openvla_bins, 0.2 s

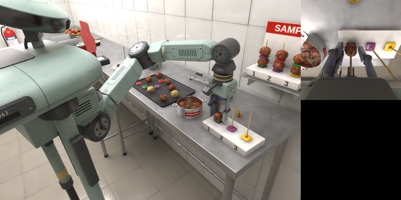R 262 52 771, 10 85 52, 51 41 -76, 42. Base. Camera 536, -10 -85 -52

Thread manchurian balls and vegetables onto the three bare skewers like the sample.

128 128 128 128 128 128 96 128 128 128
